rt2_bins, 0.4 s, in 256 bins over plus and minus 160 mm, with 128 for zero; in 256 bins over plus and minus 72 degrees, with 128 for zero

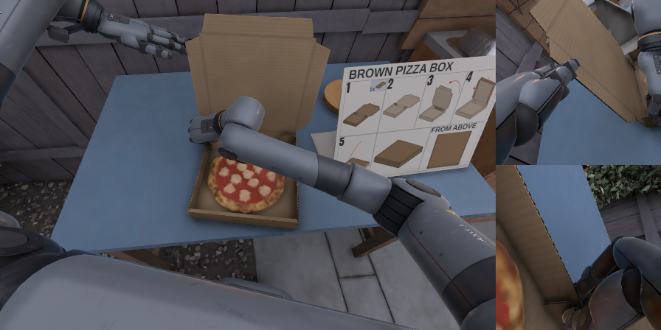R 513 221 839, 47 17 -86, -23 97 7, 2, tips 16 31 123, 24 49 125, 6 49 122, -14 43 56. L 568 346 1021, 8 -15 -99, -47 87 -17, 27, tips 59 -103 74, 33 -142 97, 6 -153 101, -22 -144 97. Base. Head 12 56. Camera 118 13 1343, 55 11 -83, 20 -98 0

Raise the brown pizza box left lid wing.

0 128 128 128 128 128 128 255 128 128 128 128 128 128 128 128 128 128 128 128 129 128 127 128 128 128 182 128 128 128 128 128 128 128 128 128 128 128 128 128 128 128 128 128
